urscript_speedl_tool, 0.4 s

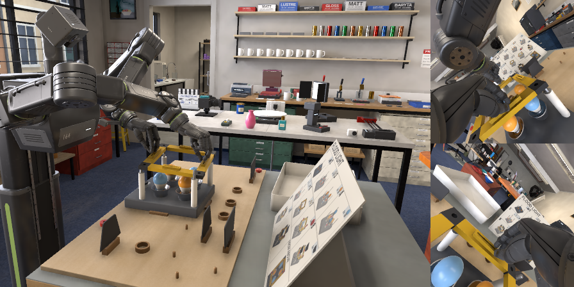R -30 302 967, 18 98 -10, 95 -20 -24, 1, tips 13 32 105, 20 45 106, 6 45 105, -8 34 55, -18 33 50. L -200 295 1011, 36 92 -17, -86 39 33, 0, tips 13 -36 104, 20 -45 106, 5 -48 106, -9 -34 55, -18 -33 50. Base. Camera 476, 1 26 97, 100 -3 0

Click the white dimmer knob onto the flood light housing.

speedl(in_tool([0.006, 0.002, 0.000, 0.10, 0.07, -0.01]), a=5) # right
rq_move(131) # right
set_thumb([0.000, -0.055, -0.001]) # right
set_index([0.000, 0.060, 0.000]) # right
set_middle([0.000, 0.061, -0.001]) # right
set_ring([0.000, 0.000, 0.000]) # right
set_little([0.000, 0.000, 0.000]) # right
speedl(in_tool([0.000, -0.005, -0.010, -0.18, -0.06, -0.06]), a=5) # left
rq_move(134) # left
set_thumb([0.001, 0.061, -0.001]) # left
set_index([0.000, -0.059, 0.000]) # left
set_middle([0.000, -0.065, -0.004]) # left
set_ring([0.000, 0.000, 0.000]) # left
set_little([0.000, 0.000, 0.000]) # left
set_base([0.000, 0.000, 0.000])
